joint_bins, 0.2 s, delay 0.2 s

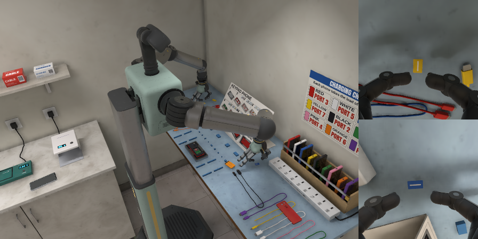R joints 75 38 -105 88 -65 -10 -25, 510 -223 882, -2 1 -100, -97 25 2, 38, tips 0 -33 130, 23 102 129, 0 23 131, -23 99 133. L joints 82 46 -125 55 -51 16 -74, 577 505 879, 2 1 -100, 100 -2 2, 17, tips 0 18 129, 23 -102 129, 0 -16 130, -23 -103 129. Torso joints 883. Base. Camera -286 -1141 2066, 29 75 -59, 90 -43 -10

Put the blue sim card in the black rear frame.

127 127 128 125 129 129 127 58 128 129 128 128 128 128 128 128 128 128 126 130 128 128 128 128 128 128 128 35 128 128 128 128 128 128 128 128 128 128 128 128 128 128 128 128
